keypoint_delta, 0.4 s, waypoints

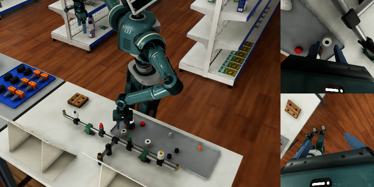R -381 901 1747, 0 100 0, -44 0 90, 110. L -86 1224 1143, 0 100 1, -100 0 -1, 46. Base. Camera 2127, 1 65 76, 100 -1 0

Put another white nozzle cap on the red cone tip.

R500500500 L501535498500499498500499501 B500500500
